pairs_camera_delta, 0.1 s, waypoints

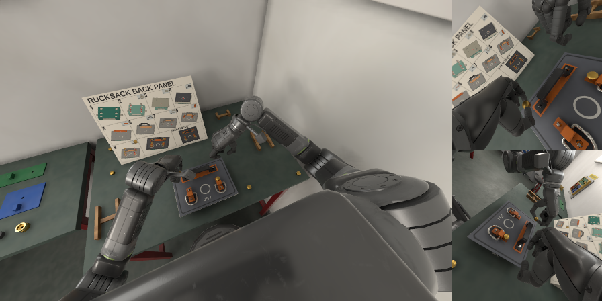R -8 22 603, 0 57 82, -93 30 -22, 15, tips 17 26 106, 17 68 108, 6 43 74, -10 40 66, -22 39 60. L -182 93 597, 0 57 82, 0 82 -57, 6, tips 18 -32 106, 18 -60 108, 6 -44 66, -10 -42 59, -21 -41 54. Base. Head -23 55. Camera 1464, 0 -57 -82

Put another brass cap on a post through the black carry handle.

R: position x=+0 y=+0 z=+0 rotation rx=+0.0 ry=+0.0 rz=+0.0 grip=+1 thumb thumb_x=+1 thumb_y=+0 thumb_z=-1 index index_x=+1 index_y=+1 index_z=+0 middle middle_x=+0 middle_y=+0 middle_z=+0 ring ring_x=+0 ring_y=+0 ring_z=+0 little little_x=+0 little_y=+0 little_z=+0 | L: position x=+17 y=+2 z=+3 rotation rx=+0.0 ry=-2.6 rz=-3.6 grip=-4 thumb thumb_x=+0 thumb_y=-1 thumb_z=-1 index index_x=+1 index_y=+3 index_z=-1 middle middle_x=+0 middle_y=+0 middle_z=+0 ring ring_x=+0 ring_y=+0 ring_z=+0 little little_x=+1 little_y=+0 little_z=+0 | base forward=+0 left=+0 turn_left=+0.0 | head pan=+0.7 tilt=+0.0
